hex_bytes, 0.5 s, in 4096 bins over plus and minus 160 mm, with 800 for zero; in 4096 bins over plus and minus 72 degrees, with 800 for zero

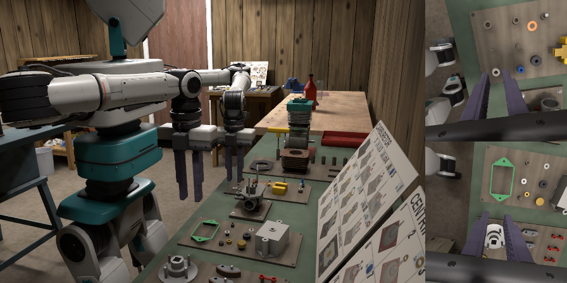R -61 343 740, 1 100 1, 93 -1 -36, 27. L 60 435 1062, 0 100 0, 93 0 -36, 24. Base. Camera 480, -1 28 96, 100 3 0

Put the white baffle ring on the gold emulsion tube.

78D7D29DA8098047FFC4B800800800800800800D06800800800
